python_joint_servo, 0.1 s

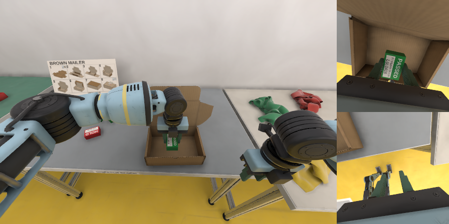R joints 108 66 -80 141 89 -94 75, 333 -255 131, 0 0 -100, 0 -100 0, 35. L joints 114 9 -94 86 88 -86 77, 493 -17 90, 0 0 -100, 0 -100 0, 48. Torso joints 406. Base. Head 0 42. Camera 197 -1 518, 74 0 -67, 0 -100 0
right.servo_j([1.889, 1.147, -1.402, 2.466, 1.561, -1.638, 1.311])
right.gripper.move(0.035)
left.servo_j([1.992, 0.160, -1.632, 1.504, 1.531, -1.503, 1.348])
left.gripper.move(0.048)
torso.move(0.406)
base.move(0.000, 0.000, 0.000)
head.move(-0.002, 0.731)

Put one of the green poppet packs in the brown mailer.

right.servo_j([1.888, 1.148, -1.403, 2.467, 1.560, -1.637, 1.311])
left.servo_j([1.941, 0.141, -1.668, 1.496, 1.484, -1.456, 1.375])
left.gripper.move(0.036)
